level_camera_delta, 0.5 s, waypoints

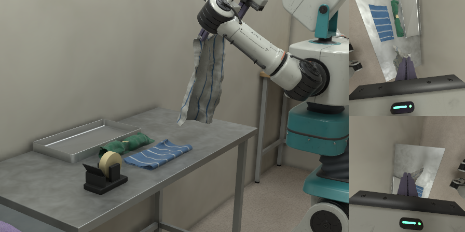R 225 198 1938, -43 87 25, 72 50 -49, 2. L 107 216 1764, -39 87 31, -71 -50 49, 3. Base. Camera 1446, 1 28 96, 100 -3 0

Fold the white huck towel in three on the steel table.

R511500492499500499501 L511500492499500499497 B500500500
